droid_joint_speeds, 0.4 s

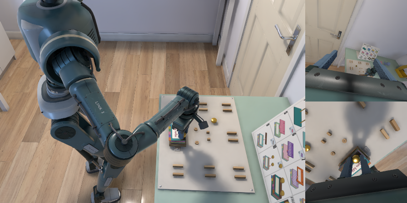R joints 31 66 -43 107 68 -87 -96, 396 -362 64, 0 1 -100, -79 -61 -1, 23. L joints 88 41 -33 122 76 -83 -128, 436 99 562, 72 -60 -36, -54 -80 27, 110. Torso joints 435. Base. Camera 105 -922 915, 19 66 -73, 95 -30 -1

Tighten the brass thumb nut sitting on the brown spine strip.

[-0.12, -0.07, 0.17, -0.01, -0.06, -0.08, 1.83, 0.84, 0.00, 0.00, 0.00, 0.00, 0.00, 0.00, 0.00, 0.00, 0.000, 0.000, 0.000, 0.000]
